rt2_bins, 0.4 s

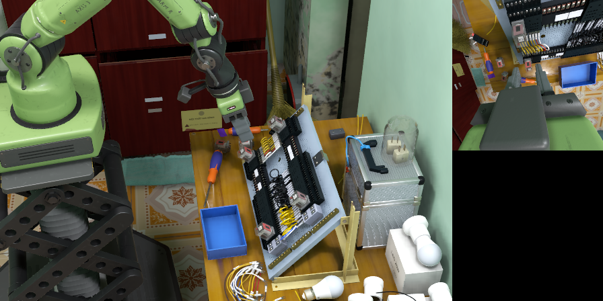R 428 -118 151, 31 -3 -95, -9 -100 0, 33. Camera 131 -1315 1212, 15 72 -67, 97 -23 -2

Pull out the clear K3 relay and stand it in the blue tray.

0 127 128 108 124 90 128 166
